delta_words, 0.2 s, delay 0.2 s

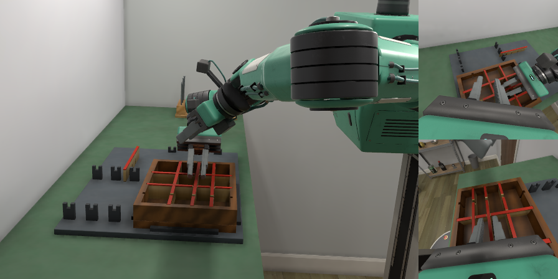R -15 418 1084, -3 64 -77, -100 0 4, 21. L -38 303 1013, -63 67 39, 52 -1 86, 27. Base. Camera 510, 1 29 96, 100 -4 0

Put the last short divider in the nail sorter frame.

R right 14 up 56 away 35 tipaway 0 L left 14 down 8 away 24 cw 6 tipright 1 B500500500
